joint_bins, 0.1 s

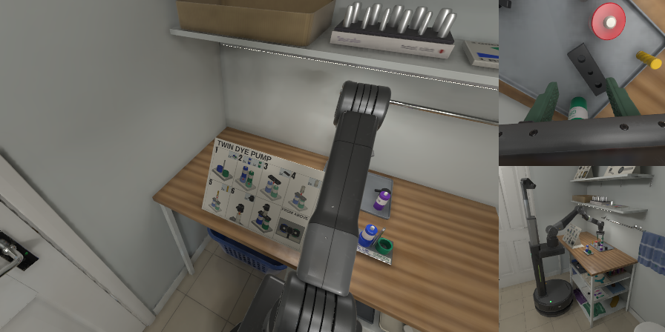R joints -7 68 48 0 64 -35, 746 19 97, 0 0 -100, -68 74 0, 62. Torso joints 534. Base. Head 29 43. Camera -94 40 781, 64 35 -68, 48 -88 0

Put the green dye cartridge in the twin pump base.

127 134 116 128 134 131 143 128 128 128 128 128 128
